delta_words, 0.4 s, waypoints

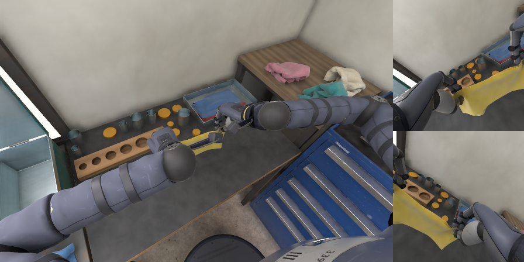R 120 501 398, -14 99 8, -49 -14 86, 0, tips 15 39 123, 24 52 125, 6 53 124, -10 43 56, -22 42 51. L -39 502 303, 5 98 19, 49 14 -86, 0, tips 16 -44 122, 23 -57 125, 6 -56 123, -10 -43 56, -22 -42 51. Base. Camera 665, 6 80 60, 100 -8 0

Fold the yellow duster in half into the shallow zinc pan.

R right 46 up 5 away 39 tipaway 1t503516494i498491496m500493497r500500500l500500500 L right 46 up 6 away 39 tipaway 1 cw 1 tipleft 1t501490496i498508497m500506497r500500500l500500500 B500500500
